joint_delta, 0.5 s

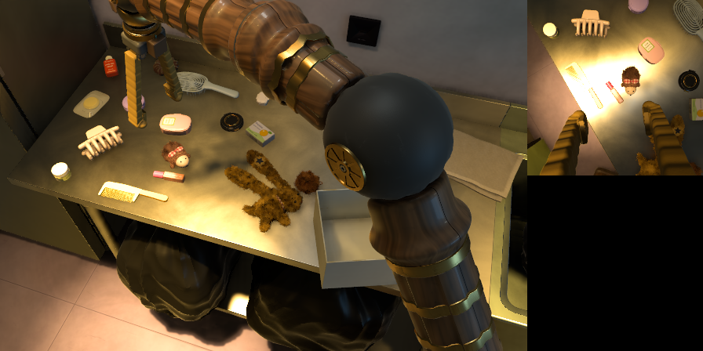R joints -17 32 73 2 69 -11, 963 303 304, 10 6 -99, 46 -89 -1, 85. Camera 153 347 1088, 55 -20 -81, -37 -93 -3

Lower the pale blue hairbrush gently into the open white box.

R561566417527495340489
